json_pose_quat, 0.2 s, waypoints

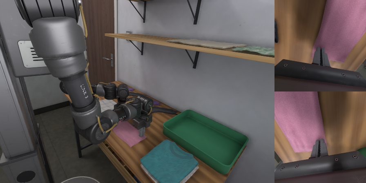R 431 -113 14, -1 0 -100, 97 24 -1, 4. L 394 66 14, 0 0 -100, -97 -24 0, 4. Base. Camera 57 -663 585, 47 78 -41, 87 -49 5
{"right": {"position": [0.431, -0.113, 0.014], "rotation": [0.002, -0.617, -0.787, 0.002], "gripper": 0.004}, "left": {"position": [0.394, 0.066, 0.014], "rotation": [0.000, 0.787, -0.616, 0.000], "gripper": 0.004}, "base": [0.000, 0.000, 0.000]}

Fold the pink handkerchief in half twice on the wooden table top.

{"right": {"position": [0.433, -0.113, 0.012], "gripper": 0.007}, "left": {"position": [0.395, 0.067, 0.012], "rotation": [0.000, 0.788, -0.616, 0.000], "gripper": 0.007}}
